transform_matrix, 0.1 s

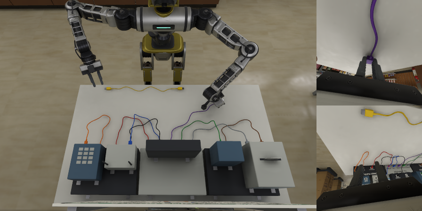R 359 -370 976, 56 20 -80, -35 94 0, 33. L 386 358 818, -24 52 -82, -91 -41 0, 17. Base. Camera 934 -17 1864, -44 -1 -90, -1 100 -1
right matrix: -0.752 -0.347 0.561 0.359 -0.281 0.938 0.204 -0.370 -0.597 -0.005 -0.803 0.976; gripper: 0.033
left matrix: 0.335 -0.912 -0.236 0.386 -0.748 -0.410 0.523 0.358 -0.574 0.002 -0.819 0.818; gripper: 0.017
base: 0.000 0.000 0.000

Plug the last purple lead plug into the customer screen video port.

right matrix: -0.752 -0.347 0.561 0.359 -0.281 0.938 0.204 -0.370 -0.597 -0.005 -0.802 0.975
left matrix: 0.262 -0.947 -0.184 0.393 -0.777 -0.321 0.542 0.350 -0.573 0.001 -0.820 0.848; gripper: 0.000
